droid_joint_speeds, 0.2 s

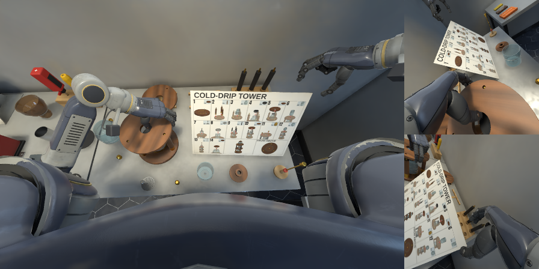R joints 97 94 -79 102 119 -67 -37, 403 -368 312, 4 3 -100, 77 64 5, 67, tips 15 5 124, 24 88 125, 6 88 126, -10 40 66, -21 39 59. L joints 68 48 -78 119 77 -88 -35, 353 138 180, -1 1 -100, -22 97 1, 67, tips 14 -8 125, 24 -90 125, 7 -90 125, -10 -43 56, -22 -42 51. Torso joints 605. Base. Head -3 66. Camera 92 -4 663, 41 -2 -91, -5 -100 0

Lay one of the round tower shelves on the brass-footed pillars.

[0.00, 0.00, 0.00, 0.00, 0.00, 0.00, 0.00, 0.30, 0.000, 0.000, 0.000, 0.000, 0.000, 0.000, 0.000, 0.000, 0.000, 0.000, 0.000, 0.000, 0.000, 0.000, 0.000, 0.09, -0.10, -0.13, -0.04, -0.11, 0.05, -0.11, 0.45, 0.000, 0.000, 0.000, 0.000, 0.000, 0.000, 0.000, 0.000, 0.000, 0.000, 0.000, 0.000, 0.000, 0.000, 0.000, 0.000, 0.000, 0.000, 0.00, 0.00, 0.00]
